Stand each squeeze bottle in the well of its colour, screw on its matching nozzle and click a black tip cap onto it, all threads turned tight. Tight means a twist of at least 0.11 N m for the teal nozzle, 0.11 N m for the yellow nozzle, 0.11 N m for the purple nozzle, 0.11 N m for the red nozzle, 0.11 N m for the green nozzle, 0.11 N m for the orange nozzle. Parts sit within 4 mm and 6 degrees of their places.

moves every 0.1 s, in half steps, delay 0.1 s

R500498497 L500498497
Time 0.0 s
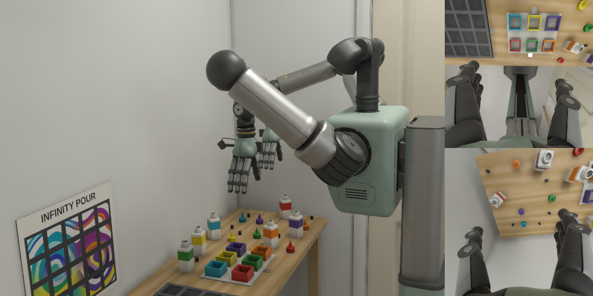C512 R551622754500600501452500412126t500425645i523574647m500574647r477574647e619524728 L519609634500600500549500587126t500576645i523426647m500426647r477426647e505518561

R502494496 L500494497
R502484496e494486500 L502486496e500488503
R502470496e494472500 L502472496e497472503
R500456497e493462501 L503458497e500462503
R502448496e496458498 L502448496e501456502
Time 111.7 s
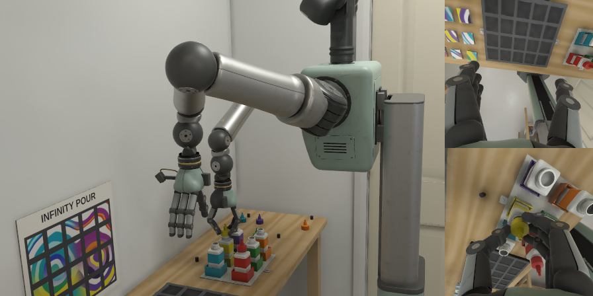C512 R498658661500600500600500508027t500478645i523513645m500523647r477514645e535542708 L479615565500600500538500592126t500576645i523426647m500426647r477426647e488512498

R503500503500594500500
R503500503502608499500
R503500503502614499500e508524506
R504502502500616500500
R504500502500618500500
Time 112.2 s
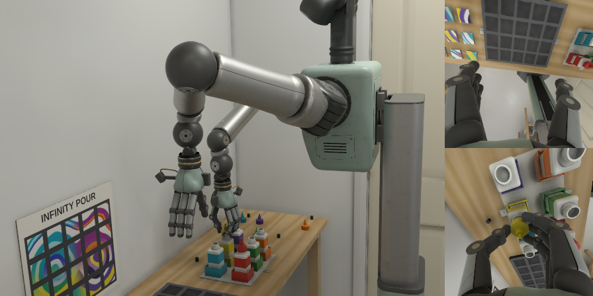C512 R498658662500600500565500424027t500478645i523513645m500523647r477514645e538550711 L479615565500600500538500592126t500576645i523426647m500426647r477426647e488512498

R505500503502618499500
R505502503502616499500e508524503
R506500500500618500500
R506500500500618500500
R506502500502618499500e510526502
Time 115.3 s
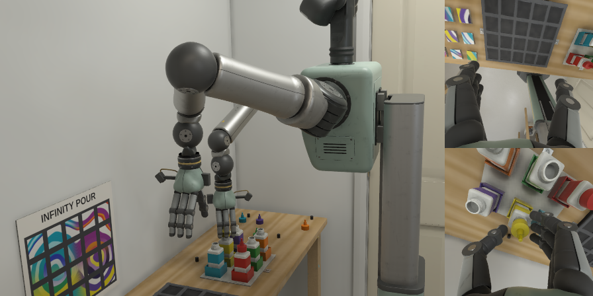C512 R499659662500600500531500405039t500471645i523527647m500528647r477527647e535544709 L479614565500600500538500592126t500576645i523426647m500426647r477426647e488512498

R502498499498386501500
R502496499498382501500e492488491
R502498499500382500500e497502497 Le498500504
R502498499498386501500
R503498500498384501500e499502498
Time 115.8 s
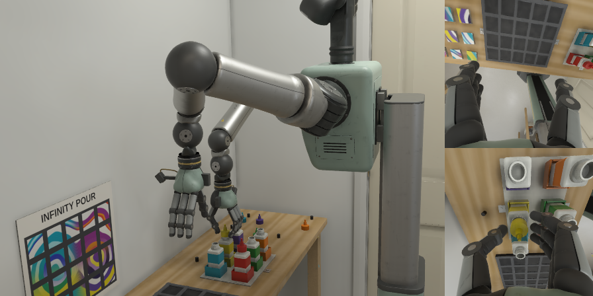C512 R498659661500600500599500483039t500471645i523527647m500528647r477527647e534541707 L479615565500600500538500592126t500576645i523426647m500426647r477426647e488512498

R504498499498384501500e499502498
R504500499498384501500e499504498
R503498497498386501500e497502497
R504500499500386500500e500508500 Le498500504
R504498499498384501500
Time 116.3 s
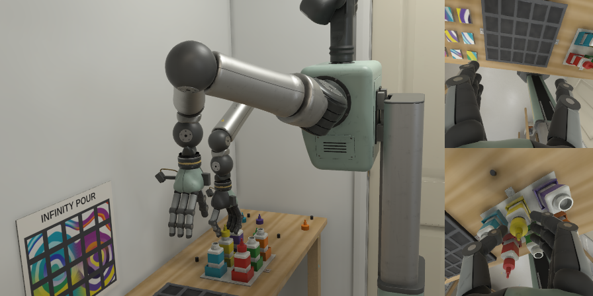C512 R499659661501600500561500579039t500471645i523527647m500528647r477527647e534541707 L479615565500600500538500592126t500576645i523426647m500426647r477426647e488512498

R504498502498382501500e499500498
R504498502498386501500
R506500500498388501500
R503498500498402501500
R503498500500426500500
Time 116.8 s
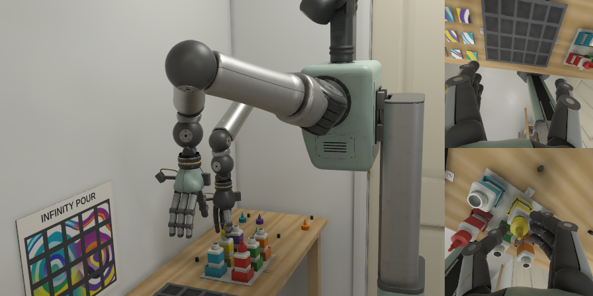C512 R499659661500600500460500592039t500471645i523527647m500528647r477527647e533538706 L479615565500600500538500592126t500576645i523426647m500426647r477426647e488512498

R503498500501458502500
hold
hold
hold
R501498502t500503500i500496500m500496500r500496500
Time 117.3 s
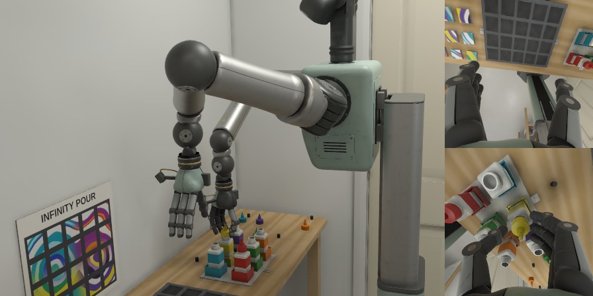C512 R499659661500600501438500578039t500471645i523527647m500528647r477527647e532536705 L479615565500600500538500592126t500576645i523426647m500426647r477426647e488512498

Rt500507500i500492500m500492500r500493500
R500498500t500510500i500494500m500489500r500490500
Rt500505500i500494500m500494500r500495500
Rt500499500i500495500m500499500r500495500
R503498500500504500500t500503499i500498500m500496499r500500499
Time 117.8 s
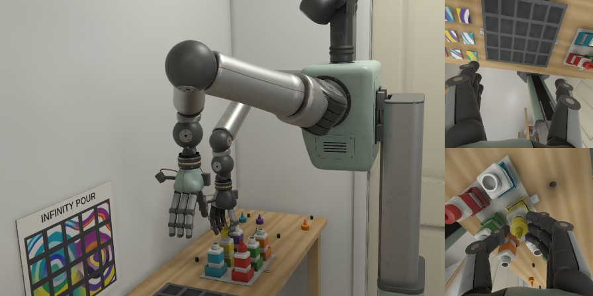C512 R499658661500600501438500578028t500476645i523520647m500522648r477519647e532536704 L479615565500600500538500592126t500576645i523426647m500426647r477426647e488512498

R503498500500532500500t500506498i500498499m500495498r500499499
R503500500500564500500t500510497i500498499m500493498r500498499
R501500502500590500500
R501500502500606500500i500498499m500492498r500497500
R501500502500614500500i500498499m500490497
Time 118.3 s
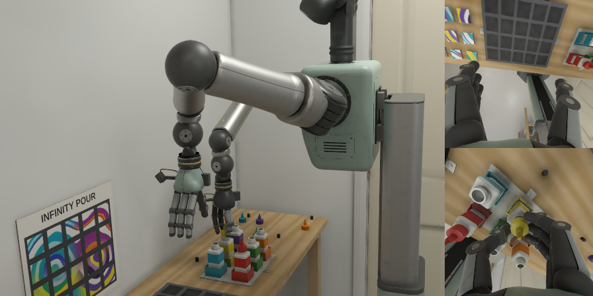C512 R499658661500600500486500599027t500478645i523517646m500523648r477517646e534541707 L479615565500600500538500592126t500576645i523426647m500426647r477426647e488512498

R500498500500616500500
R500498500500614500500
R500500500502614499500
R501500502502616499500e507524505
R501498502500614500500
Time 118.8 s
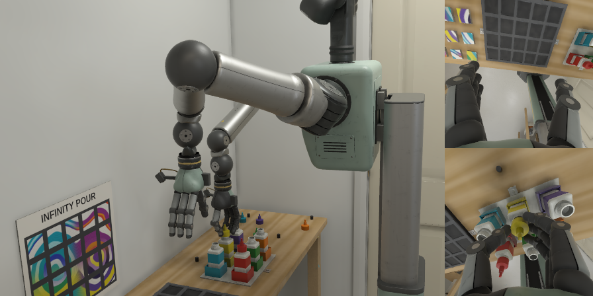C512 R498659661501600500581499559027t500478644i523515645m500523647r477515646e537549710 L479615565500600500538500592126t500576645i523426647m500426647r477426647e488512498

R503498503500614500500
R503498503500616500500
R504500502502616499500
R504500502502616499500e507522502
R504500502500616500500
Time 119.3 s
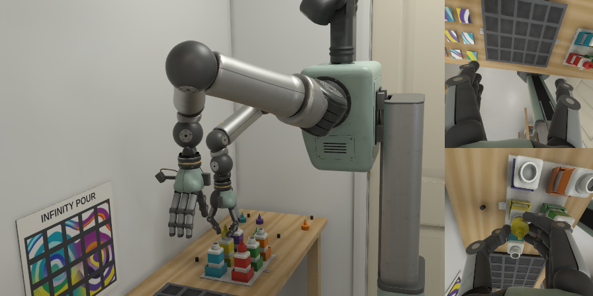C512 R498659662500600500590500457027t500478644i523515645m500523647r477515646e541557712 L479615565500600500538500592126t500576645i523426647m500426647r477426647e488512498

R501498502500614500500e507516502
R504498502502614499500e499500498
R504498502502616499500
R506500500502616499500e500498500
R506500500500616500500e499498498
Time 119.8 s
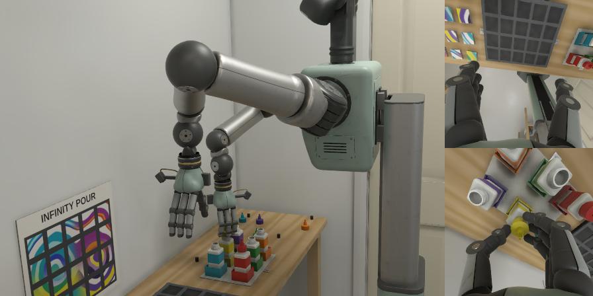C512 R499659662500600500505500400027t500478644i523515645m500523647r477515646e542558713 L479615565500600500538500592126t500576645i523426647m500426647r477426647e488512498

R503498500500616500500e500500500
R504500499502616499500e499502498
R504498499502616499500e497502497
R504498499500614500500e495494497
R504498499500616500500
